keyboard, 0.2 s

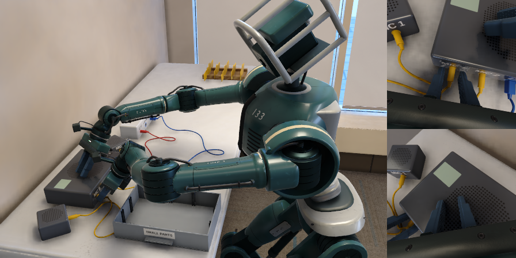R -404 708 1079, -47 78 -41, -66 -1 75, 25. L -324 750 1007, -58 80 13, 22 -1 98, 26. Base. Camera 1525, -2 46 89, 100 4 0

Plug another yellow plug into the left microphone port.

R> a2 r21 L> d7 r23 s2
